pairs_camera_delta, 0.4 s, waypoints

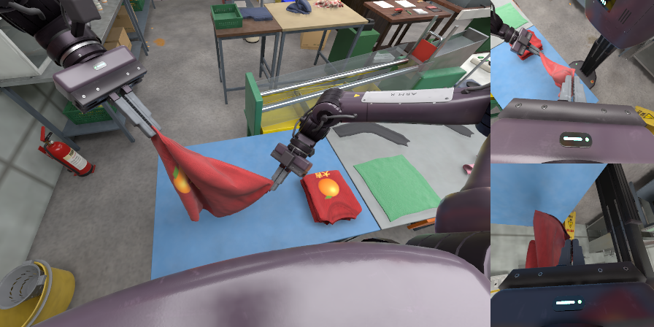R 86 68 573, -52 82 24, 67 57 -47, 2. L -167 -62 331, 55 73 41, -53 68 -50, 3. Base. Camera 773, 0 -56 -83

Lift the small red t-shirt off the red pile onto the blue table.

R: position x=+71 y=-70 z=-97 rotation rx=+4.1 ry=+15.5 rz=+9.3 grip=-2 | L: position x=-39 y=+59 z=+23 rotation rx=-0.9 ry=-14.6 rz=-19.8 grip=-3 | base forward=+0 left=+0 turn_left=+0.0
